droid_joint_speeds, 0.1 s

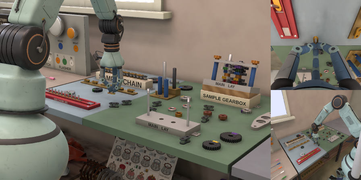R joints -14 29 108 -3 34 47, 444 113 61, 1 0 -100, 86 -50 0, 1, tips 0 -8 146, 7 4 146, -9 5 146. Torso joints 258. Base. Camera -628 -909 480, 73 62 -28, 64 -77 -1

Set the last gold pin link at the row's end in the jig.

[-0.33, -0.27, 0.48, -0.11, -0.20, 0.42, 1.00, 0.000, 0.000, 0.000, 0.000, 0.000, 0.000, 0.000, 0.000, 0.000, 0.000, 0.000, 0.000, 0.00]
